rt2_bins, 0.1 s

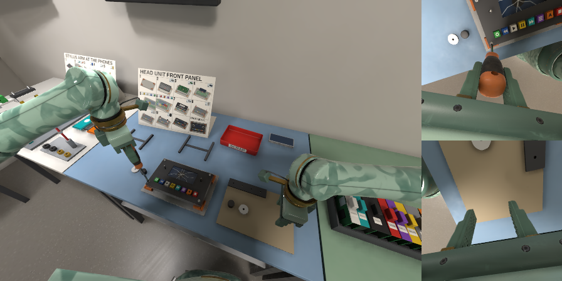R 317 -185 96, -1 0 -100, 97 -25 -1, 52. L 400 273 215, 0 0 -100, -74 -68 0, 31. Base. Camera 140 8 573, 69 7 -72, 10 -100 0

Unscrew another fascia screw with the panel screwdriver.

0 128 128 128 128 128 128 135 128 128 127 128 128 128 255 128 128 128
